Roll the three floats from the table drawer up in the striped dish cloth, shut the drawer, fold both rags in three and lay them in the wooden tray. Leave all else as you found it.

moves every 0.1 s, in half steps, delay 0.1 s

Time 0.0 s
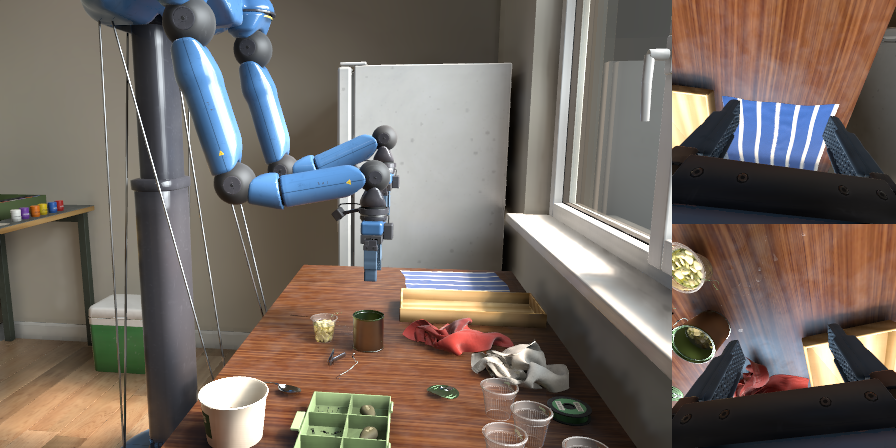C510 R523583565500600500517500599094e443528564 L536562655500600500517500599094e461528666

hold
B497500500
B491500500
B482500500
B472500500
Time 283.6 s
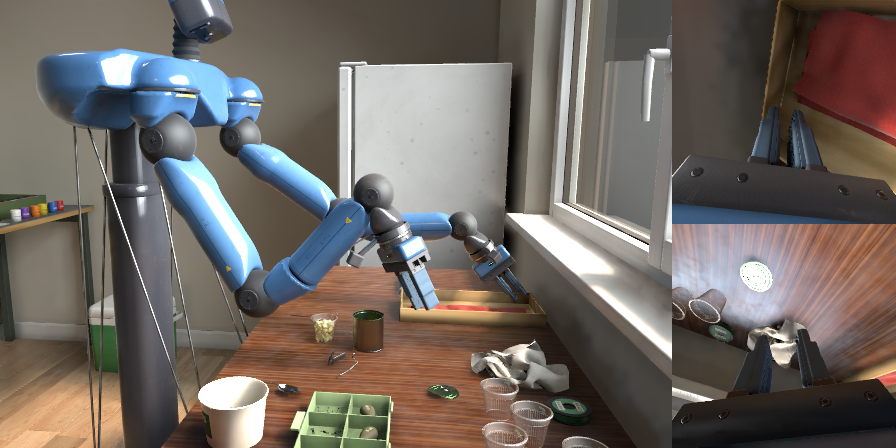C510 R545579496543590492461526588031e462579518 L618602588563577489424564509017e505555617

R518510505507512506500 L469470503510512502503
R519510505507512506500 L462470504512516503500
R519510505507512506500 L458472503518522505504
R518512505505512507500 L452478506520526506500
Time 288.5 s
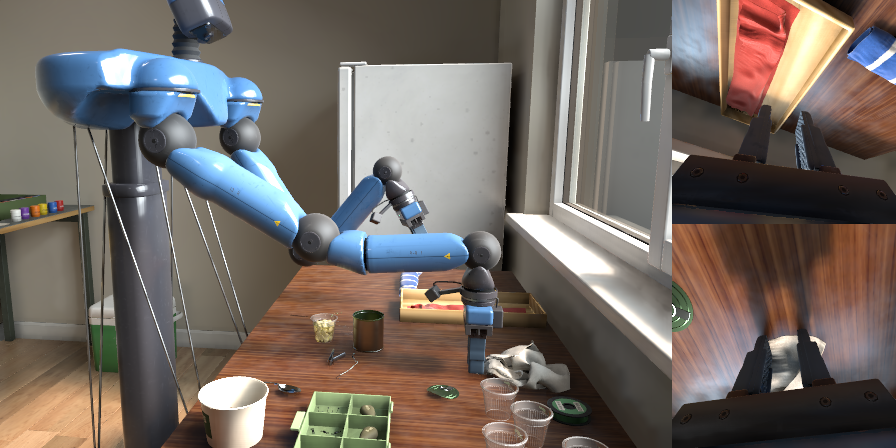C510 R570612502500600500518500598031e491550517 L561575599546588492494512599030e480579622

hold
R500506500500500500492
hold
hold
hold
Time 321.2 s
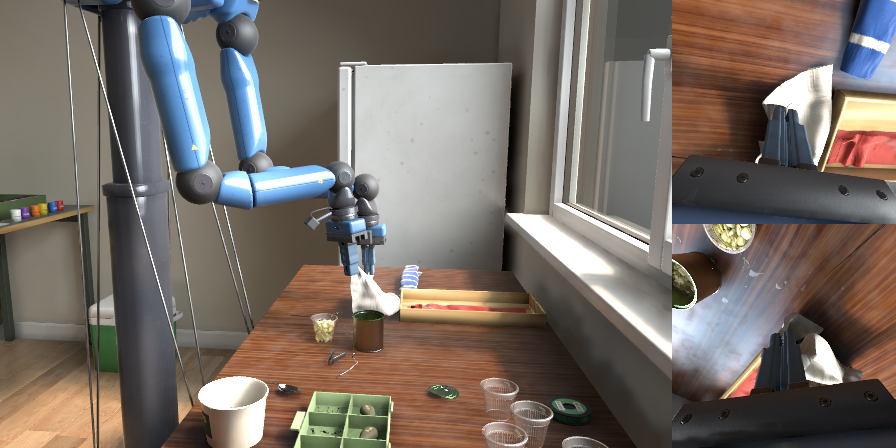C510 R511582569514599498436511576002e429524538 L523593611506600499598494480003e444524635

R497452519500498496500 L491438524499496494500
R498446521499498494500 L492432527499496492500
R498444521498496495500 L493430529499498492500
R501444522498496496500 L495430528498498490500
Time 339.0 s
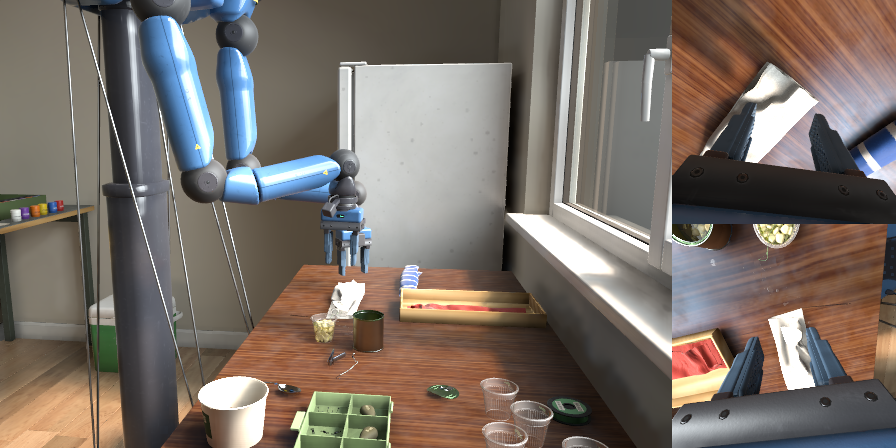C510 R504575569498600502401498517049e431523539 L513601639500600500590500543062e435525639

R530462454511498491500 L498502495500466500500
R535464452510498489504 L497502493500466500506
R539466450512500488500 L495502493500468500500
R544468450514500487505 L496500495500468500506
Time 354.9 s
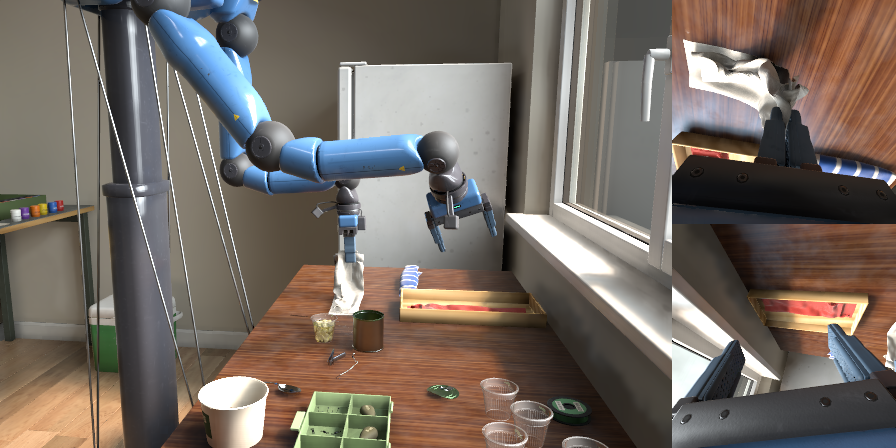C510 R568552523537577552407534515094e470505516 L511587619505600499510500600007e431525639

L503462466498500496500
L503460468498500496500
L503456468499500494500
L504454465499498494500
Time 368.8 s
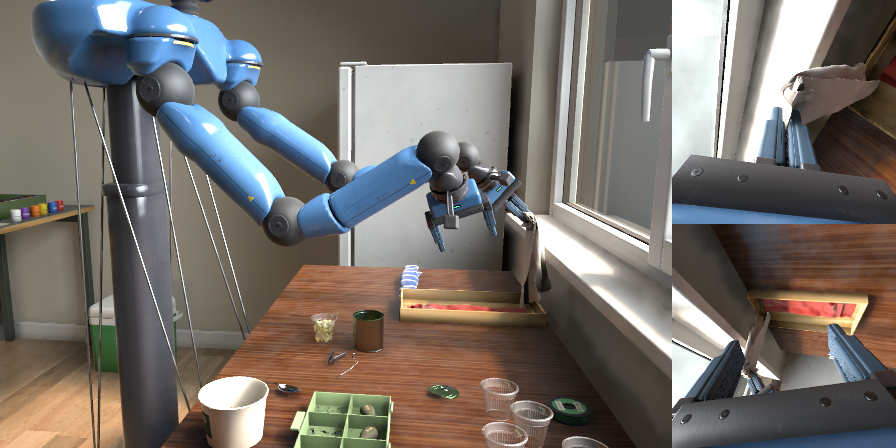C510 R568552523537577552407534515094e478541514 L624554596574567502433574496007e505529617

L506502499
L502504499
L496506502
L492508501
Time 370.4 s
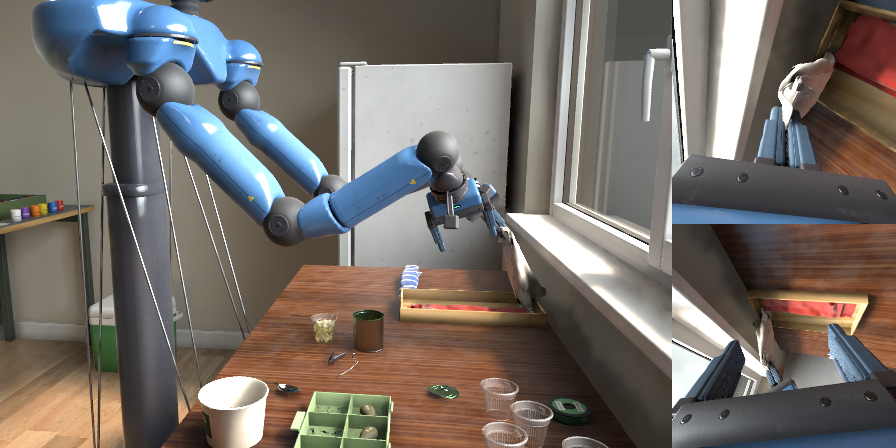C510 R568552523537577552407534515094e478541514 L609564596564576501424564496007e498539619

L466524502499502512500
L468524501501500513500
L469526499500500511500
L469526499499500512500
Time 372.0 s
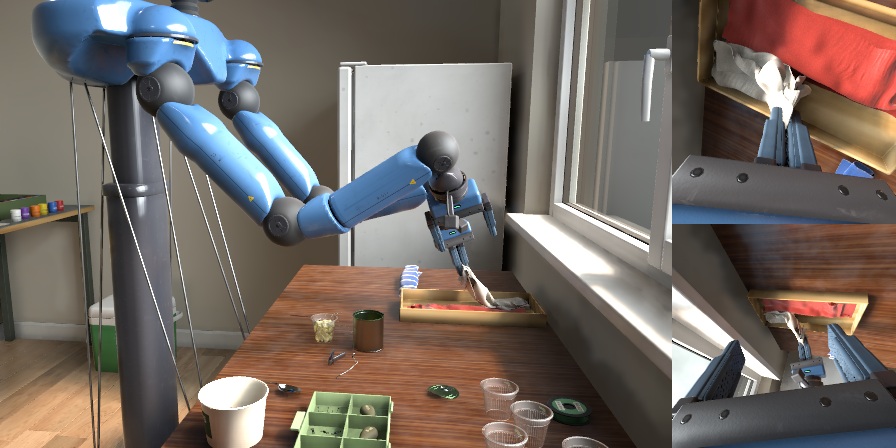C510 R568552523537577552407534515094e478541514 L584591596531595499405531498007e490547621

L475530498499502518500
L478530499499500518500
L476530500501500517500
L478528499501502517500
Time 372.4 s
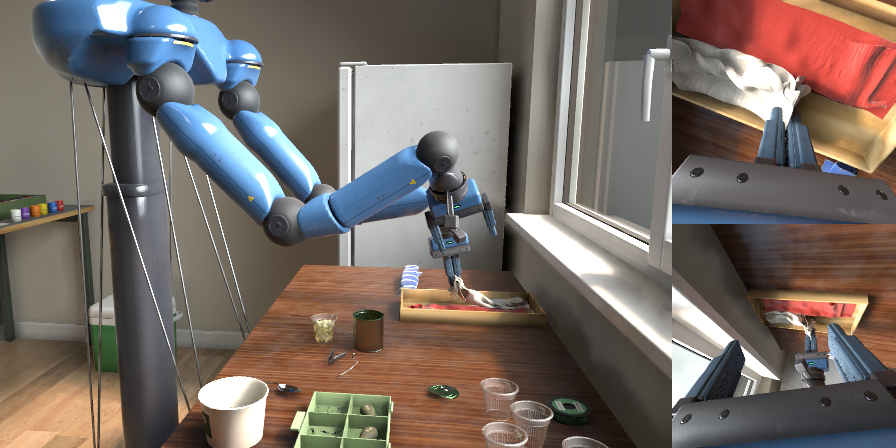C510 R568552523537577552407534515094e478541514 L578599596517599499401517499007e492545620

L478524499500502515500
L480520500501502513500
L482518499500502511500
L487514499501502508500
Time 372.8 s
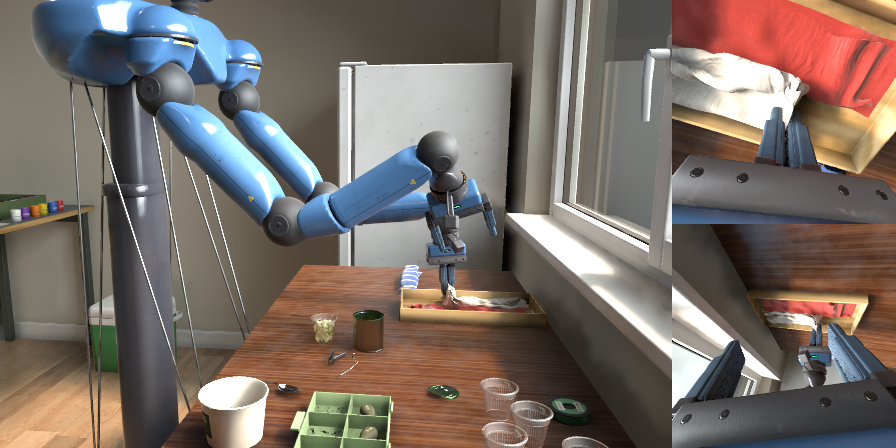C510 R568552523537577552407534515094e478541514 L574603596507600500400507501007e493544620

L487512501501500508500
L489508500501500506500
L494506501500500504500
L496504500
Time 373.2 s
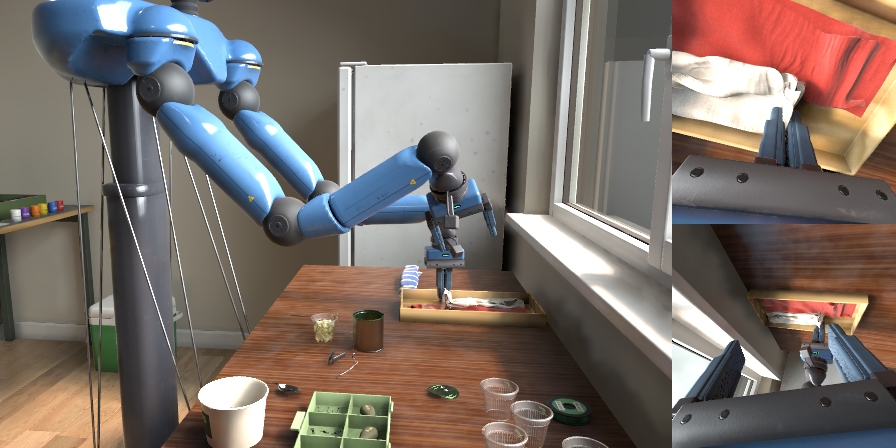C510 R568552523537577552407534515094e478541514 L571606596502600500400502501007e494543620

hold
hold
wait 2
L494500501501502502500
L488500503501504502500
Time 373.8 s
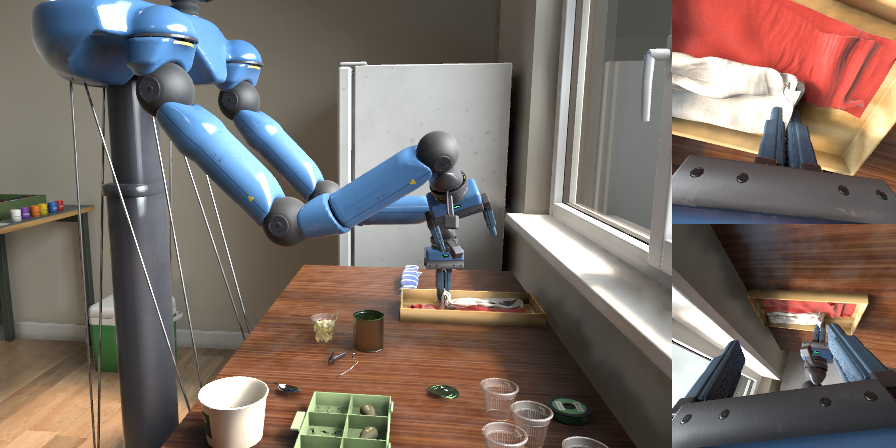C510 R568552523537577552407534515094e478541514 L570606596501600500400501502007e494543620

L486502504501506502500
L486506504
L493510503
L499512503498502501500
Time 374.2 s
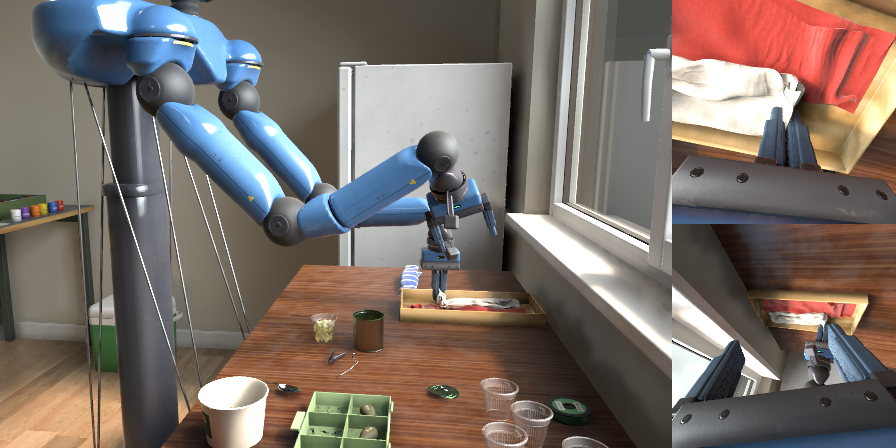C510 R568552523537577552407534515094e478541514 L568607596500600501400500504007e492545620

L503514501
L504516500
L504514500
L504512500501500502506
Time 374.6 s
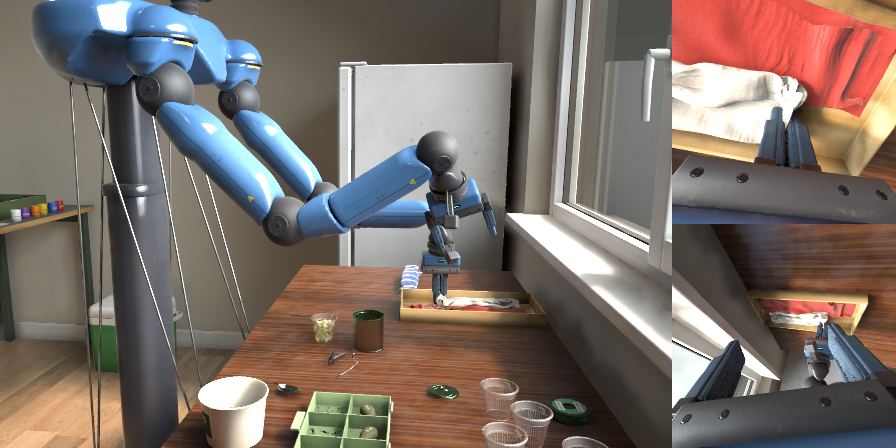C510 R568552523537577552407534515094e478541514 L569610596500600500400500505007e493544620

L499508503
L495506502500500500513
L492506501
L492506501500498500507
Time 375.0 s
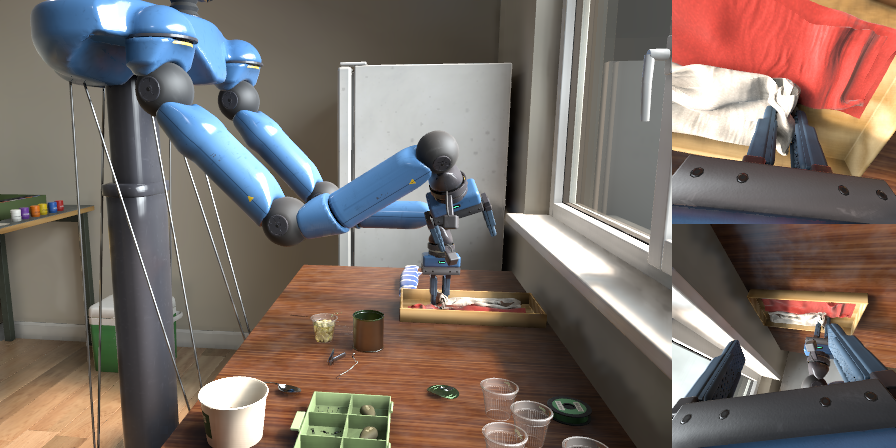C510 R568552523537577552407534515094e478541514 L569610596500600500400500506020e493544620

L490506502
L491506500501500502507
L489506500
L490506502500500500507
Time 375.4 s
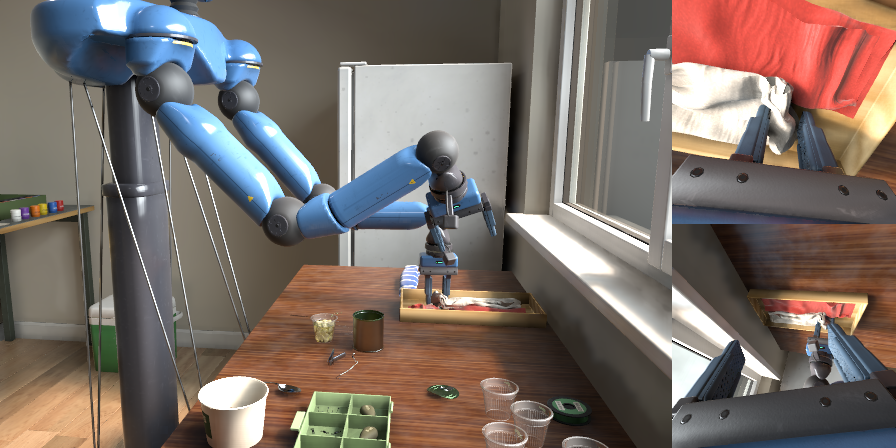C510 R568552523537577552407534515094e478541514 L567610597500600500400500505034e491546621

L489506500
L489504500501500502507
L489504500
L491506500501500502507
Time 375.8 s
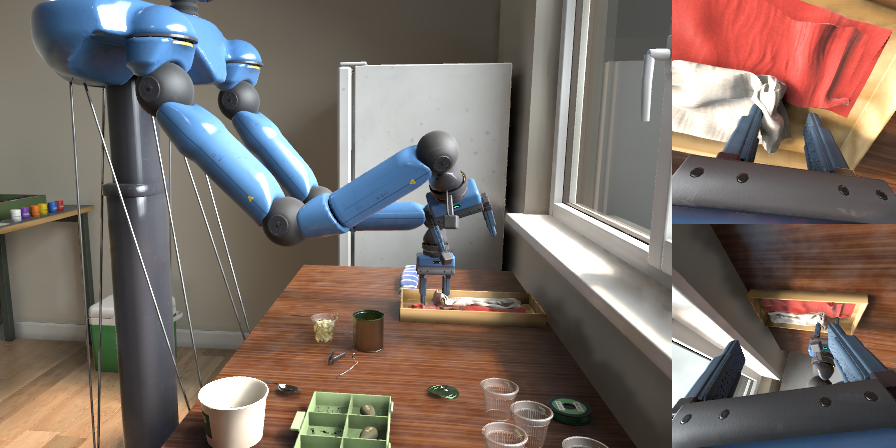C510 R568552523537577552407534515094e478541514 L565610597500600500400500505048e489548621

L489506500
L490506502501500502507
L489504500501500502500
L489506500501500502507
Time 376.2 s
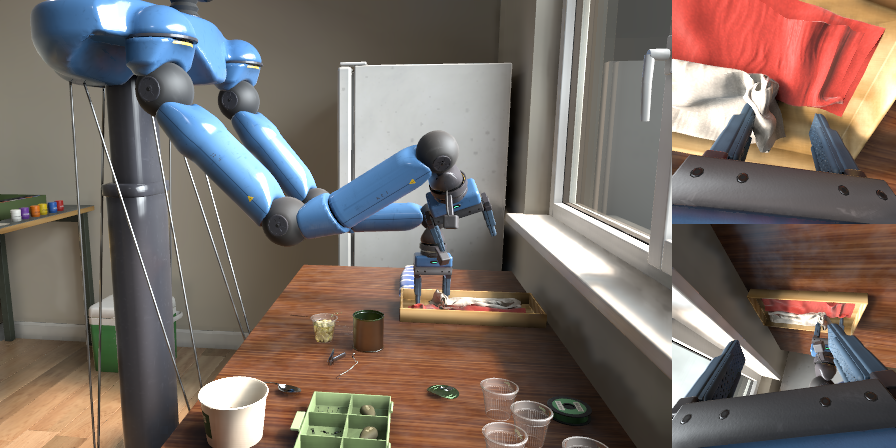C510 R568552523537577552407534515094e478541514 L563610597500600500400500505062e487549621

L489506500
L490504502501500502504
L492504501
L494506501
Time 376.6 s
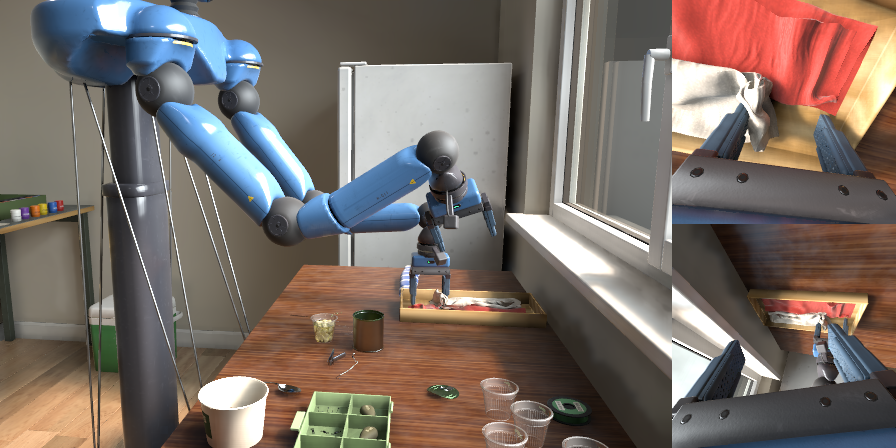C510 R568552523537577552407534515094e478541514 L562610597501600500400500505073e486550622

hold
hold
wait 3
L497496499501498502500
L497488499501496502497
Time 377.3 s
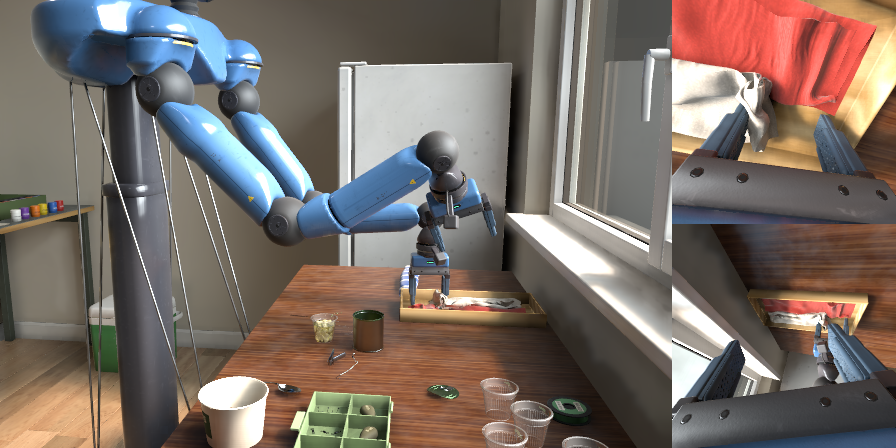C510 R568552523537577552407534515094e478541514 L562610597500600500400500504073e485551622

L500482500501496502500
L502480499500496500492
L506486499500496500500
L511492500500496500500
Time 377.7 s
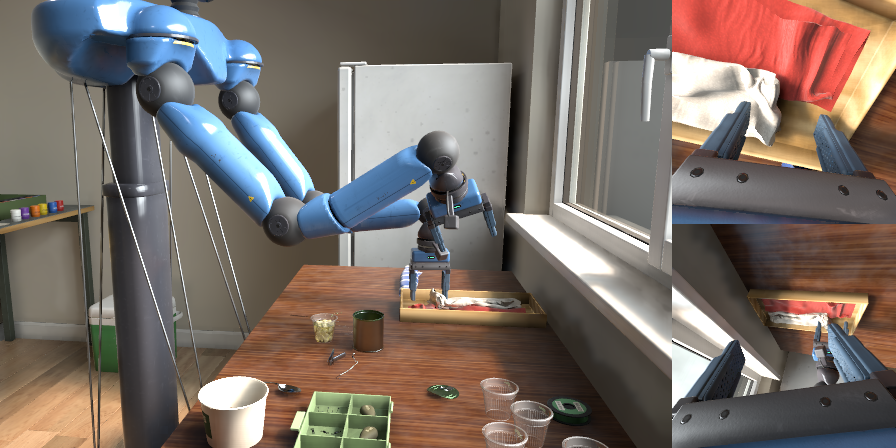C510 R568552523537577552407534515094e478541514 L562607597500600500400500502066e486550621

L514496498500494500492
L514498498
L513500499500498500492
L511498500
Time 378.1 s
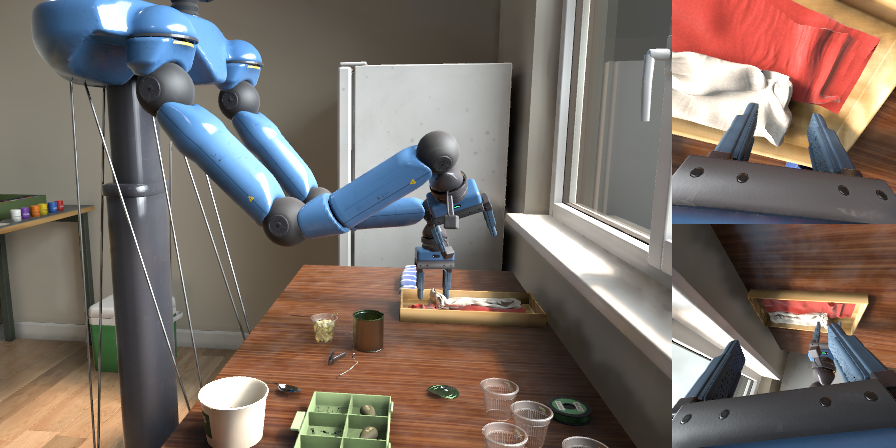C510 R568552523537577552407534515094e478541514 L565606596500600501400500498049e489547621

L507500501500500500492
L506500499
L504500498500500500492
L502498499
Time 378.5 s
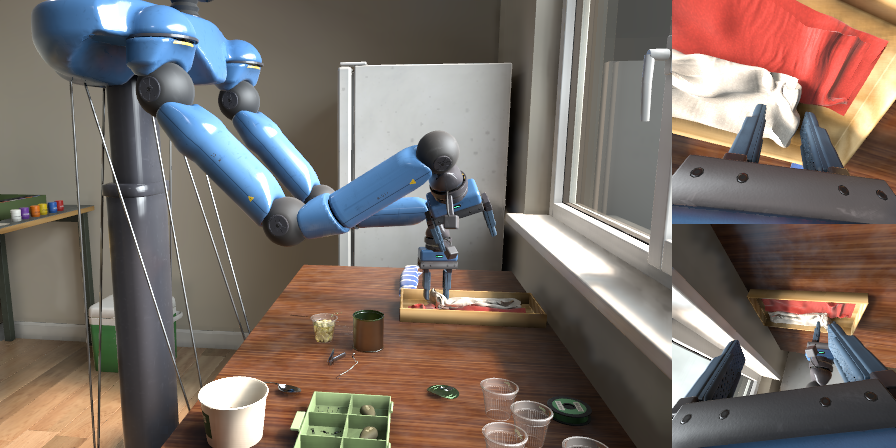C510 R568552523537577552407534515094e478541514 L567606596500600501400500498034e491546620

L500498500500500500492
hold
L500500500500500500492
hold
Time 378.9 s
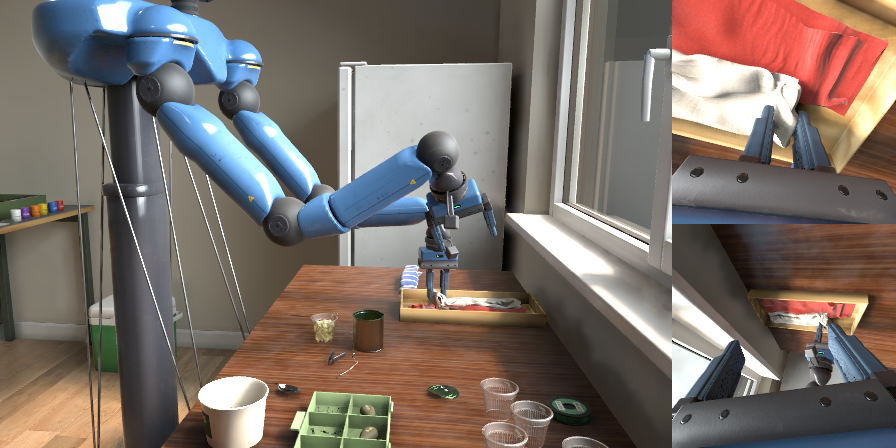C510 R568552523537577552407534515094e478541514 L567606596500600501400500498017e491546620

L502498499500500500493
hold
L500500500500500500497
hold
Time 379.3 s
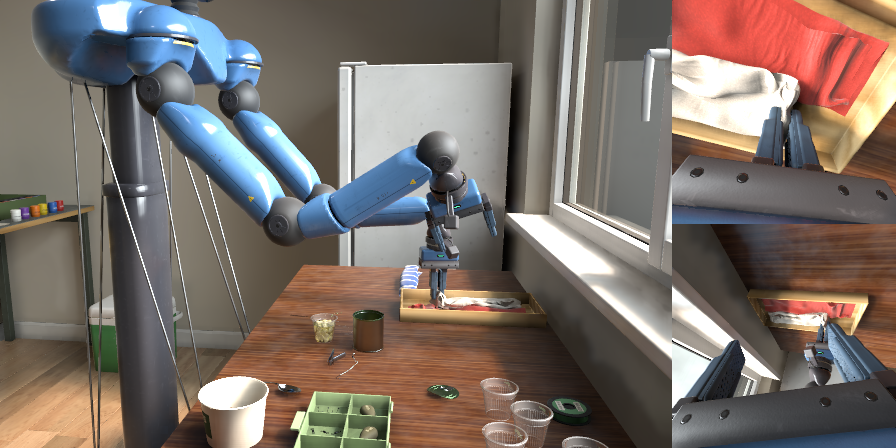C510 R568552523537577552407534515094e478541514 L567606596500600501400500498006e491546620

L498500501500500500497
hold
hold
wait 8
L500494500
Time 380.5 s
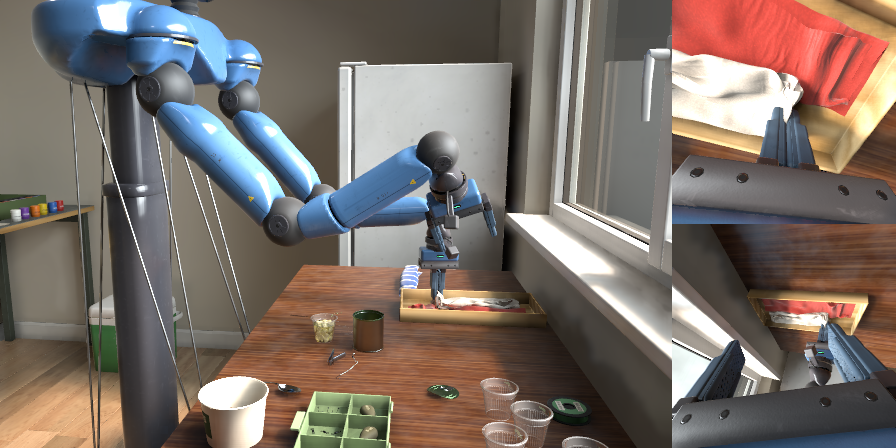C510 R568552523537577552407534515094e478541514 L567606596500600501400500498005e491546620

L498488501
L496484502
L494482501
L494480501
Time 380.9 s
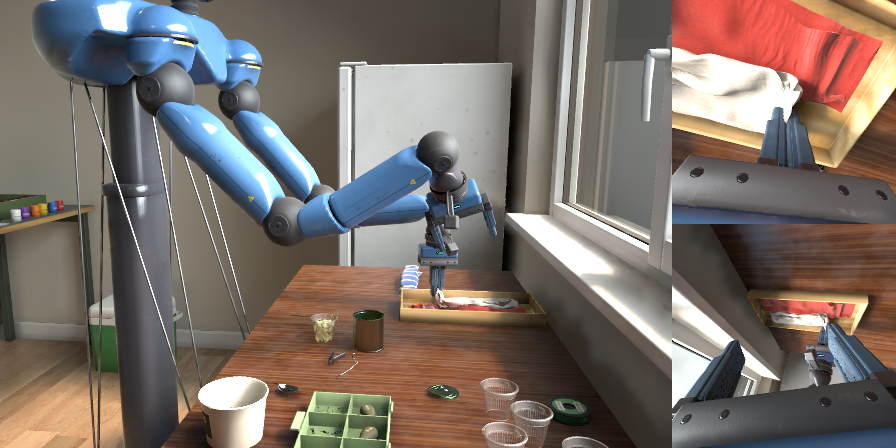C510 R568552523537577552407534515094e478541514 L566604596500600501400500498005e491546620

L494480501
L496482502
L496488502
L498494501
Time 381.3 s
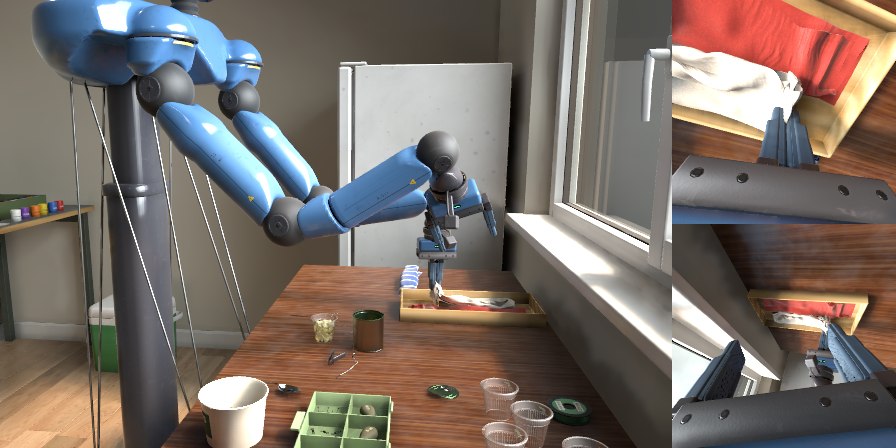C510 R568552523537577552407534515094e478541514 L565600597500600501400500498005e490547621

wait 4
L500500500
L500504500
L500506500499502498500
L500508500
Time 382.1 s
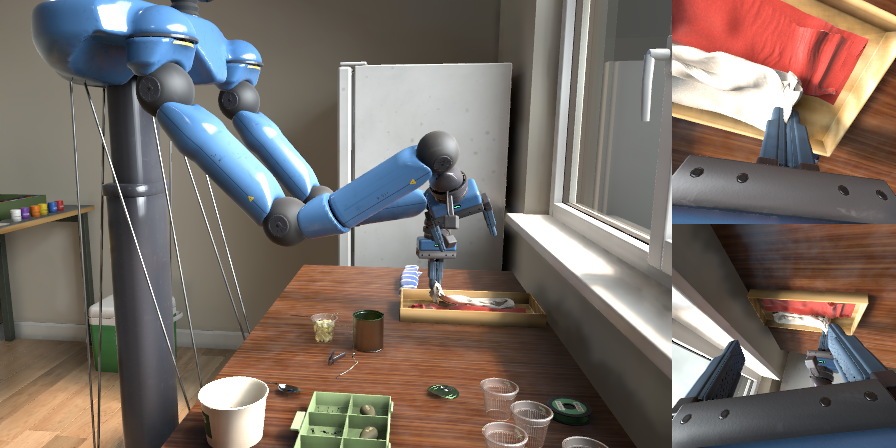C510 R568552523537577552407534515094e478541514 L565600597499600501400499498005e490547621

L502510499500502500500
L504510500
L508508499500504500500
L511508500
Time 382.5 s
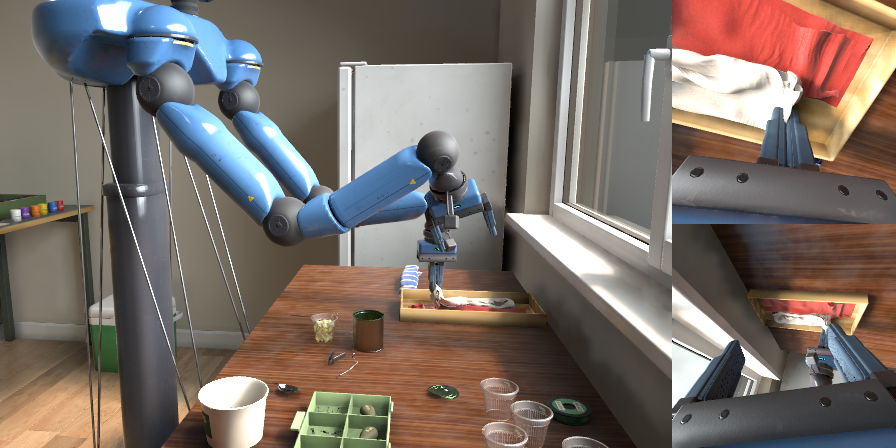C510 R568552523537577552407534515094e478541514 L566602596500600500400500500005e490547621

L513508499
L511508500500502500500
L511508500499504498500
L511508500
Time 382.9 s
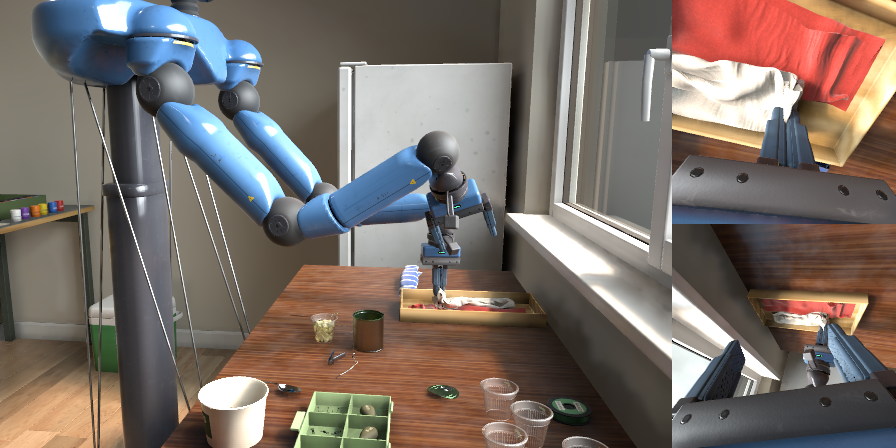C510 R568552523537577552407534515094e478541514 L568604596499600500400499502005e492544620

L510510498500502500500
L508510499
L504514498500502500500
L504514498
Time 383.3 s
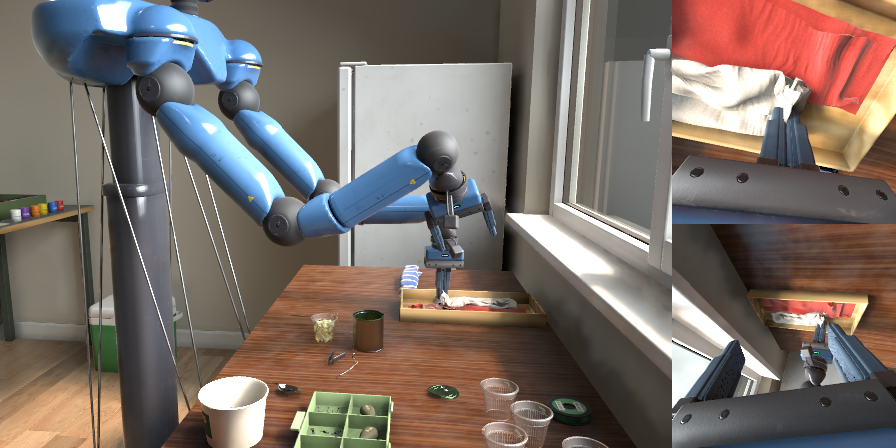C510 R568552523537577552407534515094e478541514 L571606596500600500400500504005e495542619

L500516500500502500500
L500514500
L498516501
L498518501
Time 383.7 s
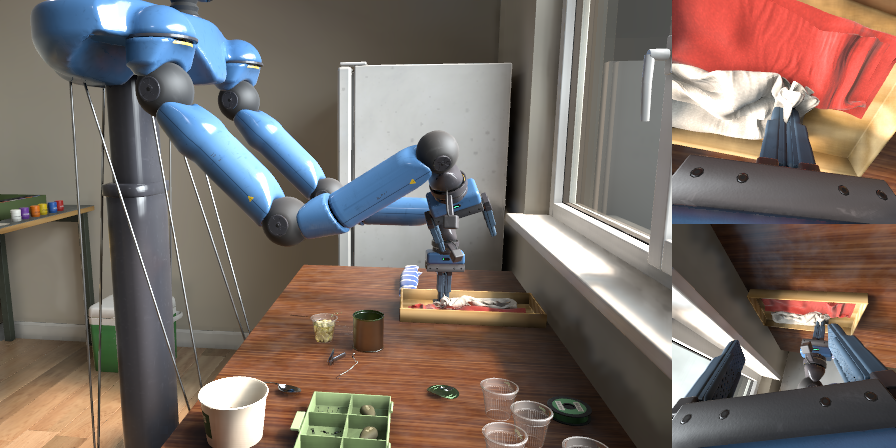C510 R568552523537577552407534515094e478541514 L571608596500600500400500505005e495541619

L497520503
L497520503
hold
hold
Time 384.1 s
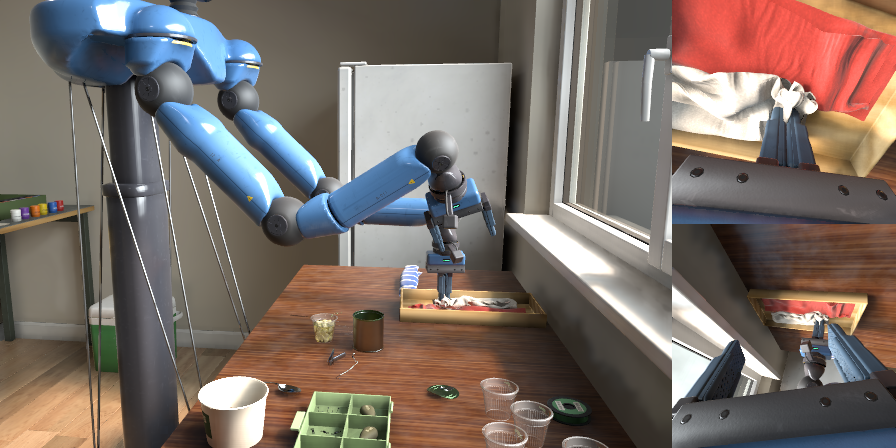C510 R568552523537577552407534516094e478541514 L572609595501600500400501505005e496541619

hold
L493514503
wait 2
L493512503
L493510503
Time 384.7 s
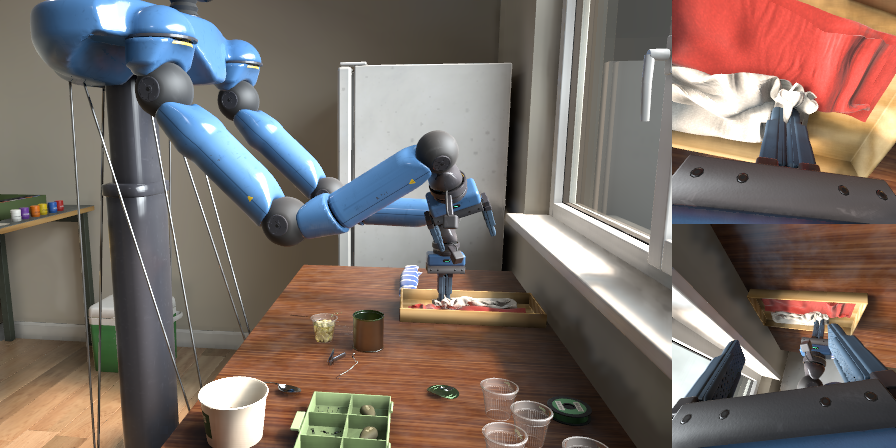C510 R568552523537577552407534515094e478541514 L572609595501600500400501505005e496541619

L495506502
L495502502
L495502504
L495502504
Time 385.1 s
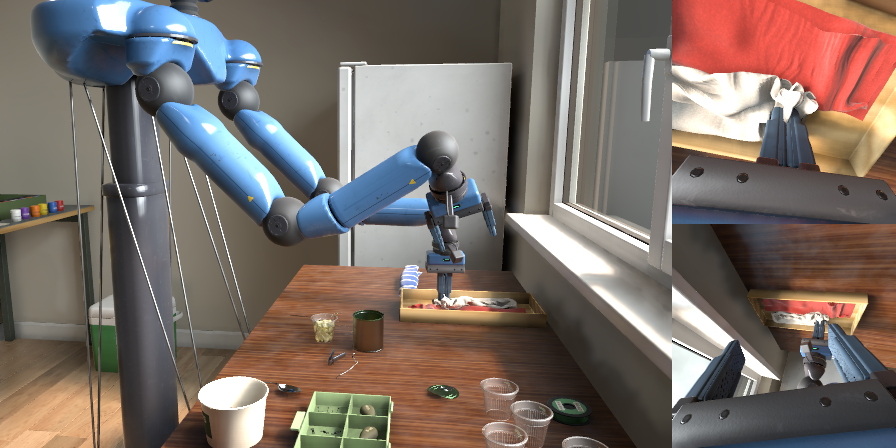C510 R568552523537577552407534515094e478542514 L571609595500600500400500505005e495541619

L493504503
L488504503
L486506502
L484506503
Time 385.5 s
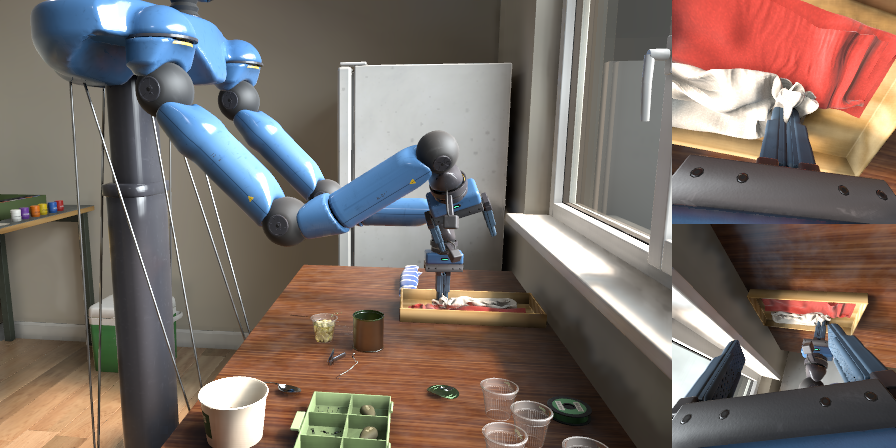C510 R568552523537577552407534515094e478541514 L570608596500600500400500505005e494543620

L484506503
L484508503
L486510504
L486512504
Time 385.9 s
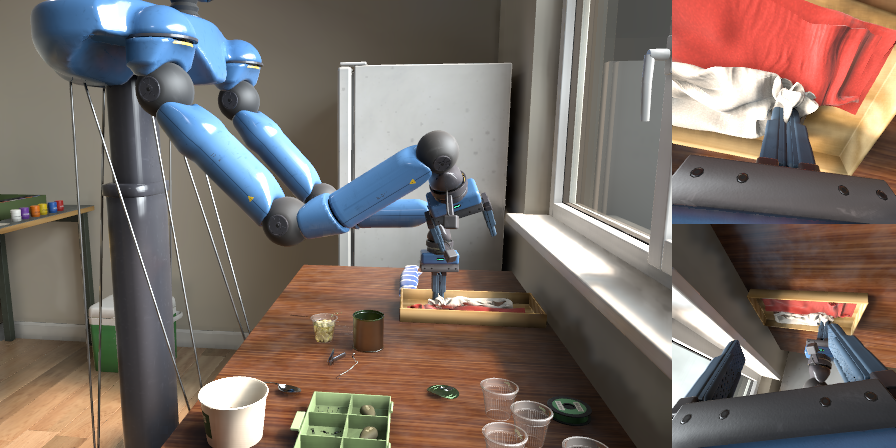C510 R568552523537577552407534515094e478541514 L568608596501600500400501505005e491546620

L488514503
L490516502
L490518502
L490520502
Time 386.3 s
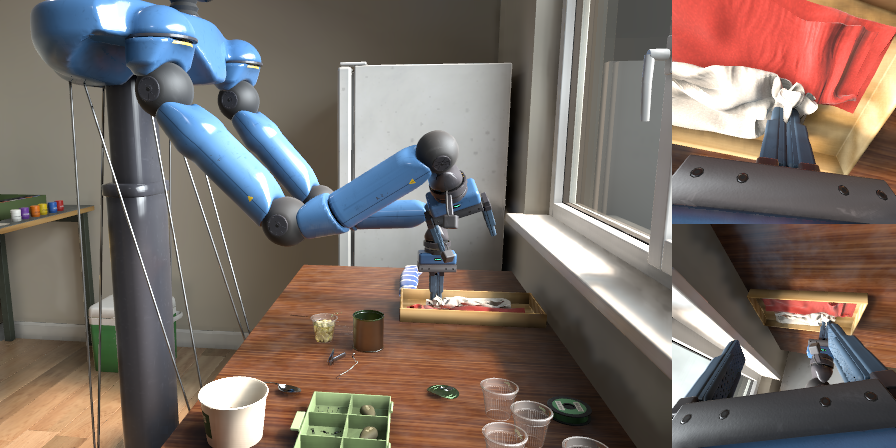C510 R568552523537577552407534515094e478541514 L566609596501600500400501505005e490547621

hold
hold
L493514503
L493508503
L493500503
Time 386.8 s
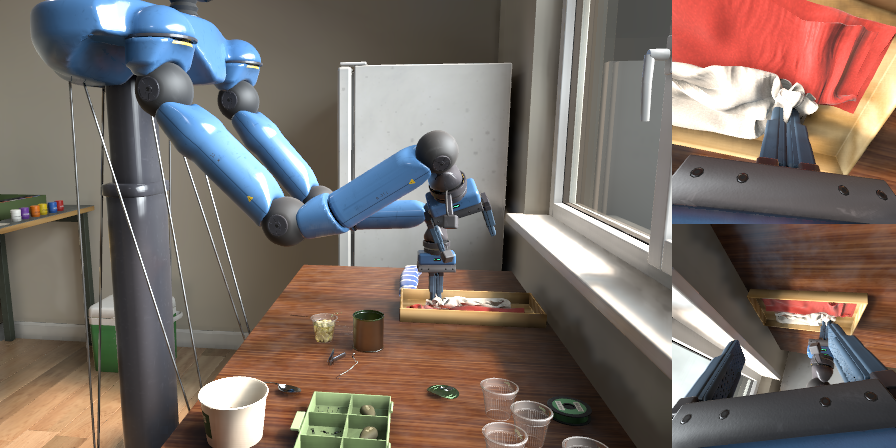C510 R568552523537577552407534515094e478542514 L566609596501600501400501505005e490547621

L492492501
L492484501
L495478502
L495476502
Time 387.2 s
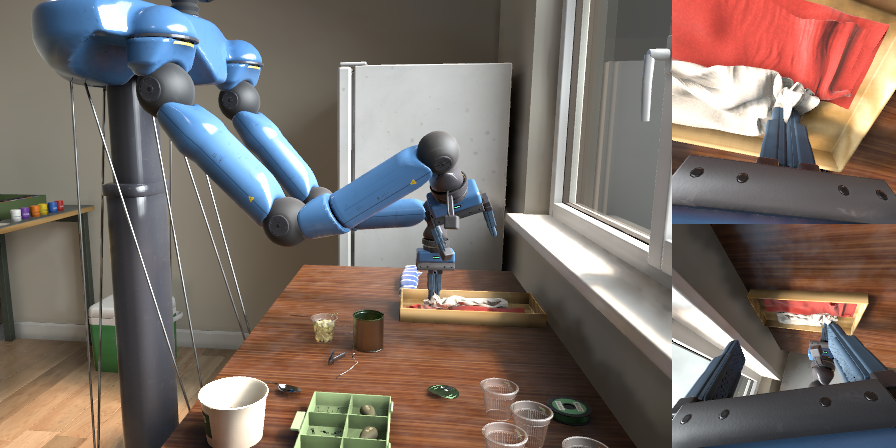C510 R568552523537577552407534515094e478542514 L565607597500600500400500505005e489548621

L495478502
L496482502
L496488502
hold
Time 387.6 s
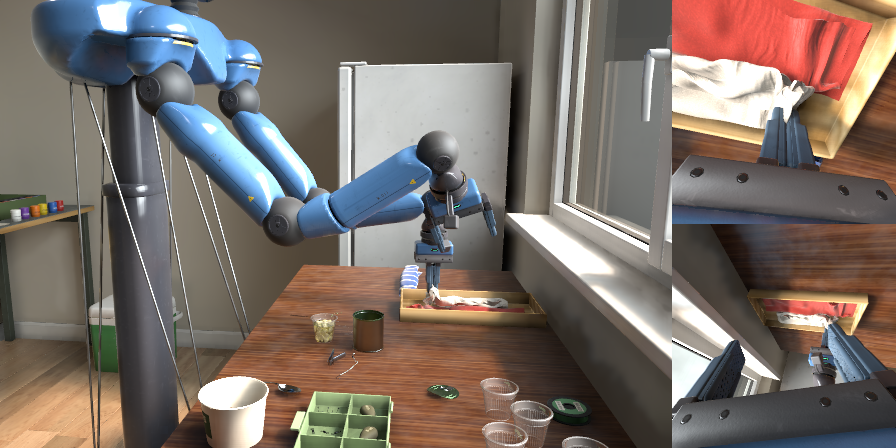C510 R568552523537577552407534515094e478541514 L564602597500600500400500505005e488548621

L500500500
L502504499
L504506498
L505506498
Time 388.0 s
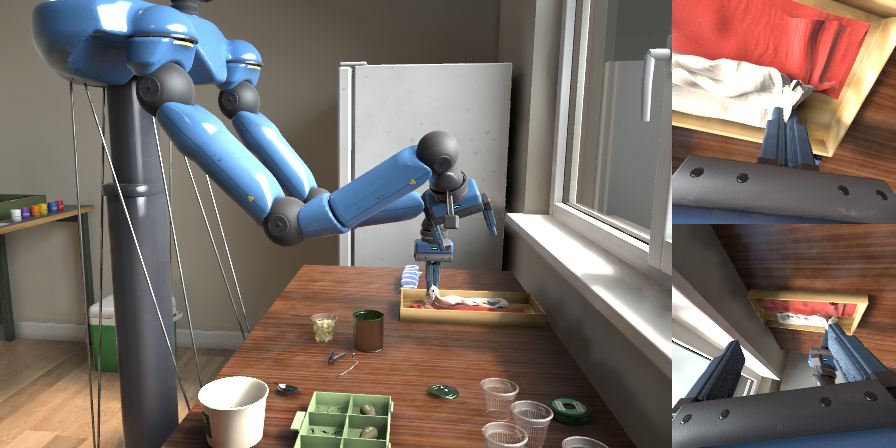C510 R568552523537577552407534515094e478541514 L564602597500600500400500505005e488548621

L506506499
L508506499
L511506500
L511506500
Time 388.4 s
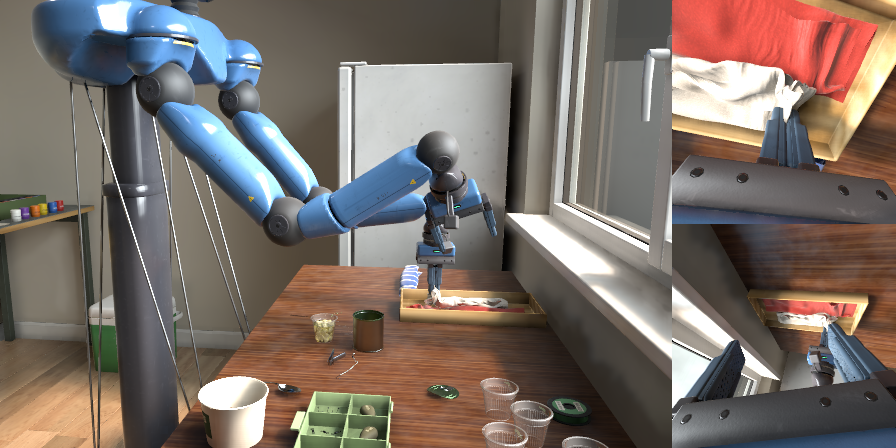C510 R568552523537577552407534515094e478541514 L566604597500600500400500505005e490547621

L510506498
L512504497
L513506499500502500500
L511506500
